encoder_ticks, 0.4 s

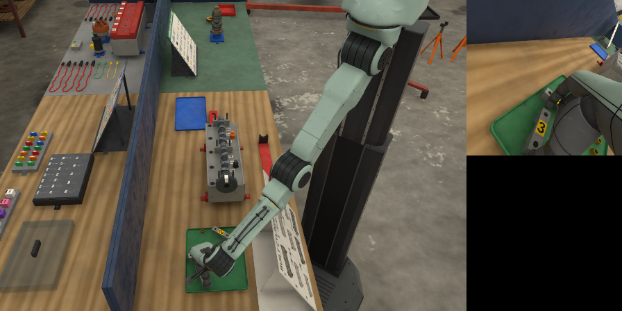R joints 12 38 29 -35 -82 119, 596 -234 33, 0 0 -100, -52 -86 0, 58, tips 20 4 149, 19 109 150, 8 52 89, -13 48 79. Torso joints 838. Base. Camera 1145 248 1247, -62 -41 -67, -56 83 2
2184,2475,2374,1648,1118,3404,58,20,4,149,19,109,150,8,52,89,-13,48,79,838,0,0,2048

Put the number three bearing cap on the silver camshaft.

2184,2471,2382,1647,1117,3399,47,20,12,149,19,101,150,9,52,90,-14,48,80,838,0,0,2048
